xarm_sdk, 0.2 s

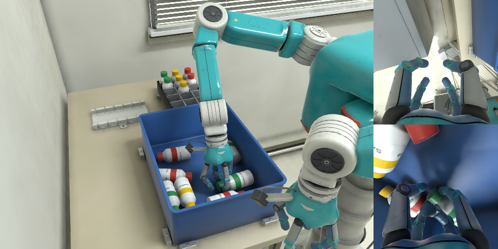R 437 -167 32, 5 34 -94, -99 17 1, 1, tips 0 -31 123, 17 0 126, 0 -17 79, -19 0 127. L 482 123 200, -1 1 -100, 27 -96 -1, 43, tips 0 28 123, 28 0 123, 0 -28 123, -28 0 123. Base. Camera 818 296 693, -40 -69 -60, -86 50 -1
right.set_servo_cartesian([437.4, -167.1, 32.3, 179.4, 20.3, -100.0])
right.set_gripper_position(6)
right.move_thumb(0.0, -31.3, 123.3)
right.move_index(17.3, 0.0, 126.5)
right.move_middle(0.0, -17.0, 79.4)
right.move_ring(-19.4, 0.0, 127.2)
left.set_servo_cartesian([482.1, 123.0, 200.2, -179.3, 0.6, 15.7])
left.set_gripper_position(288)
left.move_thumb(0.0, 28.1, 123.0)
left.move_index(27.8, 0.0, 123.1)
left.move_middle(0.0, -28.0, 123.3)
left.move_ring(-28.1, 0.0, 123.0)
base.move(0.0, 0.0, 0.0)

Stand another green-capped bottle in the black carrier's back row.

right.set_servo_cartesian([436.8, -167.7, 40.8, 179.5, 19.2, -98.5])
right.move_index(10.7, 0.0, 124.2)
right.move_middle(0.0, -16.9, 79.4)
right.move_ring(-10.5, 0.0, 124.8)
left.set_servo_cartesian([482.2, 122.9, 200.2, -179.3, 0.6, 15.7])
left.set_gripper_position(285)
left.move_thumb(0.0, 27.9, 123.0)
left.move_index(28.1, 0.0, 123.0)
left.move_middle(0.0, -28.1, 123.3)
left.move_ring(-28.0, 0.0, 123.1)
